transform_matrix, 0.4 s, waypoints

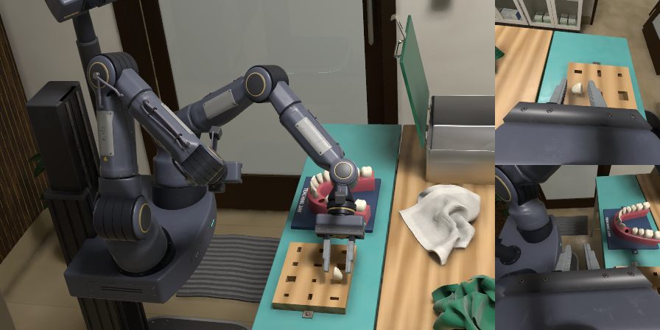R 281 -50 219, -6 76 -64, 100 8 0, 24. L 562 -178 64, 0 -77 -64, -100 0 0, 40. Base. Camera 817 -1501 1195, -27 81 -52, 96 24 -12
right matrix: -0.052 0.997 -0.063 0.281 0.640 0.082 0.764 -0.050 0.767 0.000 -0.642 0.219; gripper: 0.024
left matrix: 0.001 -1.000 0.001 0.562 -0.639 -0.002 -0.769 -0.178 0.769 0.000 -0.639 0.064; gripper: 0.040
base: 0.000 0.000 0.000

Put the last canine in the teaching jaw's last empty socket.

right matrix: -0.052 0.997 -0.064 0.281 0.640 0.082 0.764 -0.050 0.766 -0.001 -0.642 0.219
left matrix: 0.003 -1.000 0.004 0.562 -0.638 -0.005 -0.770 -0.178 0.770 0.000 -0.638 0.053
base: 0.000 0.000 -0.001
